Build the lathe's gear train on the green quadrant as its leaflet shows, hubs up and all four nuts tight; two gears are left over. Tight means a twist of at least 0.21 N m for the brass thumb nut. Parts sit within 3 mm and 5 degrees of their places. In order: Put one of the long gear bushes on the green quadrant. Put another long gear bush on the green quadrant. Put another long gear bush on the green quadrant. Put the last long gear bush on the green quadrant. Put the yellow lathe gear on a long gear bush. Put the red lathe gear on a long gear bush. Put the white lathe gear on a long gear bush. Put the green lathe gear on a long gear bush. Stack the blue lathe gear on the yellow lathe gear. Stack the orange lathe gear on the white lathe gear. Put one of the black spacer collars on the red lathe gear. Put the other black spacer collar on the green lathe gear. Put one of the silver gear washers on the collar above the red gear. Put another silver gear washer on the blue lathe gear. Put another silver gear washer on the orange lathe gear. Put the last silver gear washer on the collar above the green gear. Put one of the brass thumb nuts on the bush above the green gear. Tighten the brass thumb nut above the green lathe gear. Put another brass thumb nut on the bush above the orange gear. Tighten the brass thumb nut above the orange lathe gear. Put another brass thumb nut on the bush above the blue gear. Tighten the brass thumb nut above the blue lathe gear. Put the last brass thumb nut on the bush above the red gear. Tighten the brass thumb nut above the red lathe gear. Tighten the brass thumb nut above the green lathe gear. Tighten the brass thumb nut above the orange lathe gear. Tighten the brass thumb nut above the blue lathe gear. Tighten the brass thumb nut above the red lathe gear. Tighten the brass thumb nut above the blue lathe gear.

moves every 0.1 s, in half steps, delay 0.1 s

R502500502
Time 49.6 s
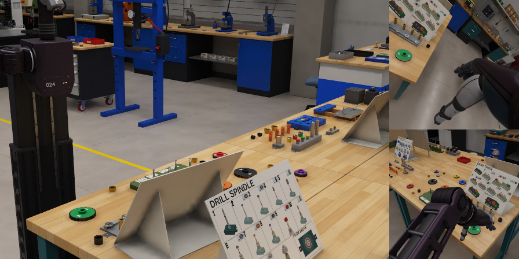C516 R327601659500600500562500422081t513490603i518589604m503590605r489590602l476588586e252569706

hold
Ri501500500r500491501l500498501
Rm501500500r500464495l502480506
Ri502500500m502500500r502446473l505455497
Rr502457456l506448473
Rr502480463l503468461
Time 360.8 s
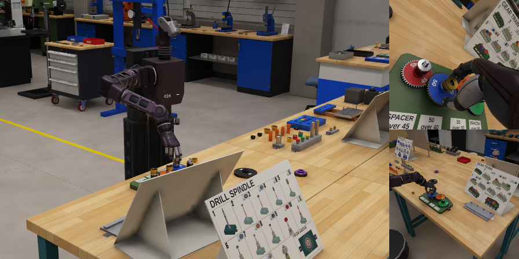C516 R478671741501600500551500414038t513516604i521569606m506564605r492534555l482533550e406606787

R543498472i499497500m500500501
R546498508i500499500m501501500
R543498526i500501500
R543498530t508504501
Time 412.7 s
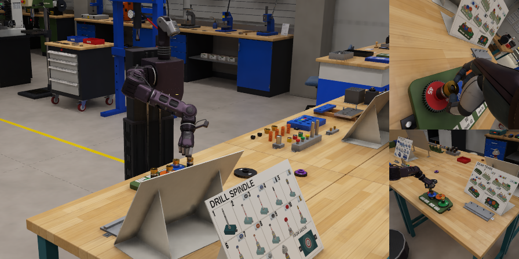C516 R496673747500600500496500400013t510522590i516556591m505538553r491536547l482535543e434605784

hold
Rt512519491
Rt510519492i502482491
R502498502t506509497i500491497
R504496502t499500500i499500500
R506496502t498497500i499502500
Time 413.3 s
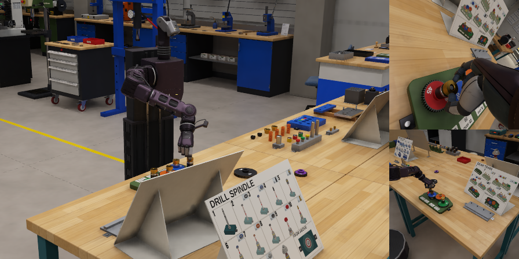C516 R495673747500600500496500400013t511522591i517556592m505538553r491536547l482535543e434605784

Rt498495501i499505500
Rt500493500i499507499m500499503r500500501l500500501
Rt502496499i498506499m500499506r501497503l501498503
Rt503498499m500499506r500498505l500498504
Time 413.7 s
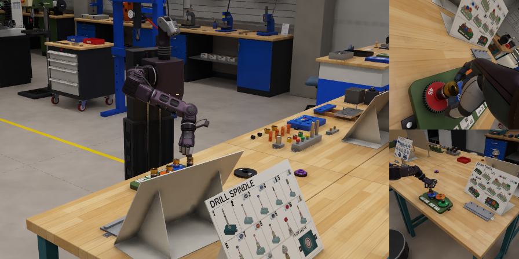C516 R496673747500600499496499400022t510515591i515563591m505537556r491535548l482534544e434605784

Rt503500500i499501500m500500505r500499503l500499502
R500498502t502500500m500500504r500500502l500500501
R500488502500496500500r500500502l501500501
R500476502500490500500t501500500
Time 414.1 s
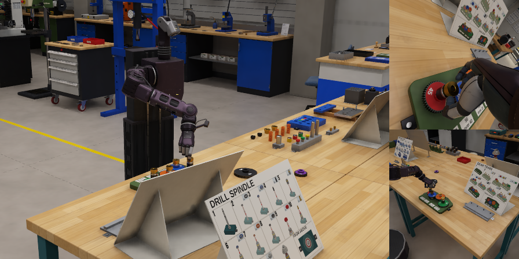C516 R496673747500600499496499400023t513515591i514564591m505536561r492534552l482533547e434605784

R496468500500480500500r500500502l500500501
R490470498500470500500r500500502l500500501
R482476495500464500500l500500501
R476482493500460500500l500500501
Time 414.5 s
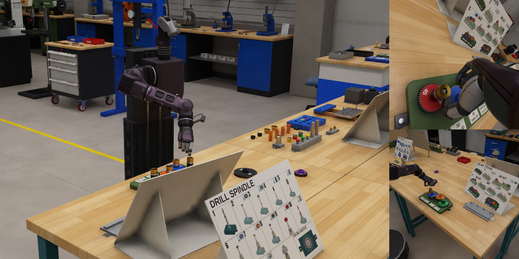C516 R495667746500600500512500401023t513515591i514564591m505536562r492533554l482533548e429602784

R475488489500460500500r500500501l500500501
R473492489500460500500l500500501
R473496489500462500500
R473500489500462500500l501500501
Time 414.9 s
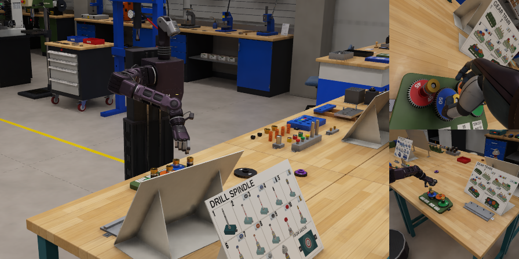C516 R489665744500600500539500408023t513515591i514564591m505536562r492533555l482533549e419601785

R473504487500460500500
R473510489500460500500
R476516491500460500500
R484522495500462500500
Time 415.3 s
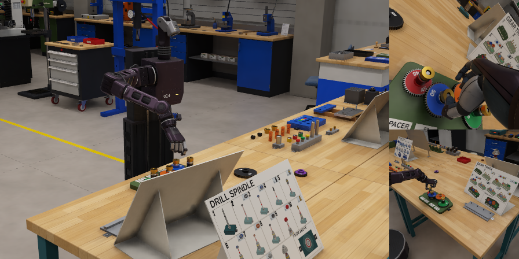C516 R484667741500600500563500423023t513515591i514564591m505536562r492533556l482533550e411603786

R490528498500470500500
R496532500500480500500
R500524502
R502510502
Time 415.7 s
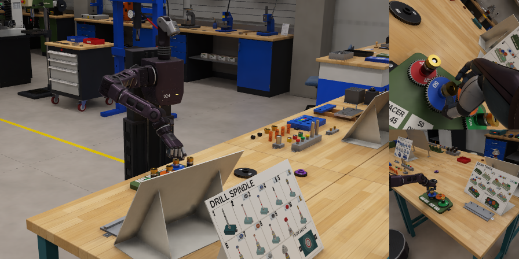C516 R482673740500600500577500436023t513515591i514564591m505536562r492533556l482533550e409606786

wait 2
Rt500501500i500499500
Rt501505500i500495500
hold
Ri500495500
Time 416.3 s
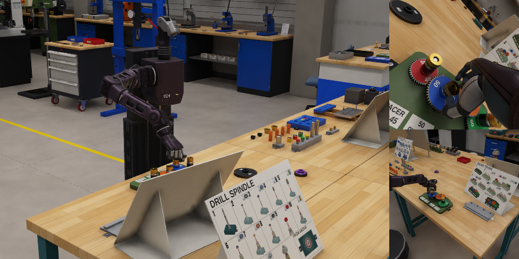C516 R482673740500600500577500436021t513516591i514563591m505536562r492533556l482533550e409606786

Rt500502500i500495500
Rt500502500i500495500
Rt500502500i500501500
Rt500502499i501496499
R500500504t501509496i502489495m500500498r500500498l500500498
